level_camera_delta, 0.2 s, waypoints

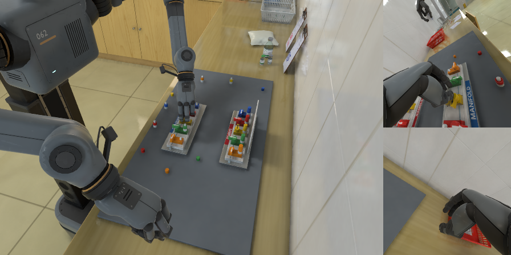R -85 502 249, 1 100 0, 93 -1 -37, 28, tips 17 24 123, 25 68 125, 6 69 124, -13 40 67. L -31 676 775, 1 99 -11, -9 11 99, 9, tips 18 -36 122, 25 -61 124, 6 -61 124, -13 -40 67. Base. Camera 755, 0 69 72, 100 0 0

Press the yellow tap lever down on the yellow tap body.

R499501501500500500501t500500500i500500500m500500500r500500500 L503516501500500500505t498505502i500500500m500500500r500500500 B500500500
